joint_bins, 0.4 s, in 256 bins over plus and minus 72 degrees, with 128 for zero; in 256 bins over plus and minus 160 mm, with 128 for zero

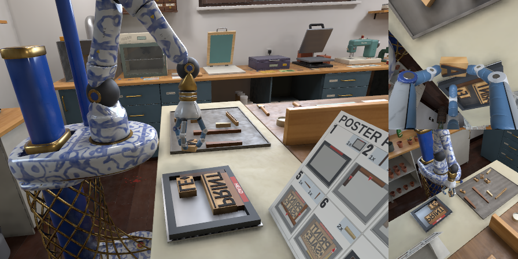R joints 19 10 6 136 -21 37 54, 342 -121 82, -7 -18 -98, 63 -77 10, 50, tips 0 -34 146, 31 19 147, -24 14 145. Torso joints 572. Base. Camera 298 -879 452, 8 92 -39, 99 -11 -4

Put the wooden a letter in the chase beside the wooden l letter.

152 134 119 119 126 119 75 62 128 128 128 128 128 128 128 128 128 128 128 128 128
